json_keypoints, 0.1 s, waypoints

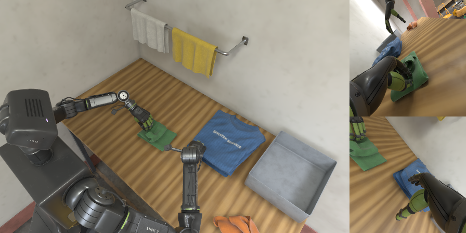R 499 -248 939, 2 1 -100, 93 37 3, 96, tips 15 -12 123, 21 106 124, 4 106 125, -13 107 122, -27 102 103. L 517 104 833, 2 -28 -96, -9 95 -28, 5, tips 15 -37 124, 21 -57 125, 4 -57 125, -12 -57 122, -28 -59 109. Base. Camera 11 -575 1924, 48 43 -76, 67 -75 0
{"right": {"points": [496.8, -249.4, 1059.4, 445.7, -269.5, 937.9, 553.2, -226.0, 940.9], "thumb": [14.7, -12.1, 123.0], "index": [21.0, 106.0, 123.8], "middle": [3.9, 106.4, 125.1], "ring": [-12.8, 106.6, 121.7], "little": [-27.4, 102.1, 103.4]}, "left": {"points": [514.5, 138.2, 948.2, 516.1, 116.3, 829.6, 518.4, 92.2, 836.8], "thumb": [15.3, -36.5, 124.5], "index": [21.1, -56.7, 125.2], "middle": [4.0, -56.9, 125.1], "ring": [-12.3, -57.2, 121.6], "little": [-27.7, -59.2, 109.2]}, "base": [0.0, 0.0, 0.000]}

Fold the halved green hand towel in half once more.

{"right": {"points": [496.5, -249.5, 1059.6, 445.7, -269.4, 938.2, 552.7, -226.1, 941.2], "thumb": [14.8, -12.3, 122.4], "index": [20.1, 106.3, 123.7], "middle": [3.8, 105.9, 125.7], "ring": [-13.0, 107.1, 121.4], "little": [-27.9, 104.5, 102.0]}, "left": {"points": [514.7, 137.7, 943.6, 516.1, 116.7, 824.8, 518.3, 92.9, 831.7], "thumb": [15.4, -36.3, 124.5], "index": [21.1, -56.9, 125.2], "middle": [4.0, -56.9, 125.0], "ring": [-12.3, -57.6, 121.6], "little": [-27.6, -60.2, 109.3]}, "base": [0.0, -0.3, 0.000]}
